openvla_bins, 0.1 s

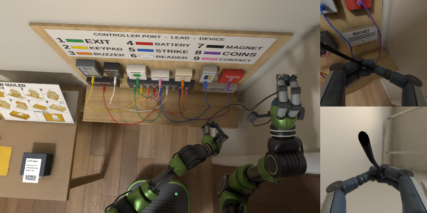R 278 -65 519, -25 -73 -64, -18 68 -71, 0, tips 0 -8 129, 12 0 128, -12 11 130. L 262 86 1091, 37 -67 64, 88 48 1, 0, tips 0 8 126, 12 -6 129, -12 -11 131. Base. Camera 1268, -2 -22 -98

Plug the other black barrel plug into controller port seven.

128 131 146 122 136 130 0 128 128 128 128 128 128 128 128 128 122 128 123 146 120 134 0 128 128 128 128 128 128 128 128 128 128 128 128
